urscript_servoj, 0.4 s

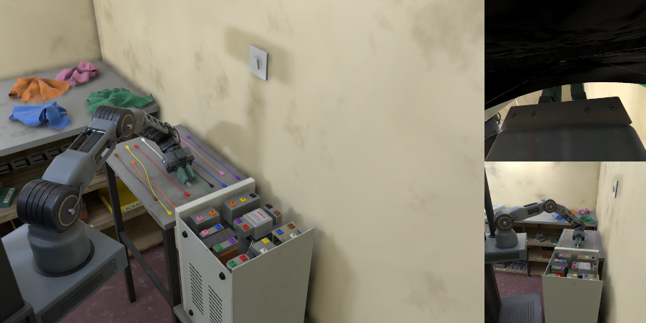R joints -15 70 60 -45 94 -39, 566 2 28, -31 -82 -48, 94 -34 -2, 17. Torso joints 533. Camera -425 -899 968, 69 47 -55, 57 -82 1
servoj([-0.2691, 1.2230, 1.0557, -0.7880, 1.6468, -0.6845])
rq_move(208)
set_torso([0.533])

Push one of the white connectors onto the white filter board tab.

servoj([-0.2695, 1.2405, 1.0445, -0.7867, 1.6410, -0.6796])
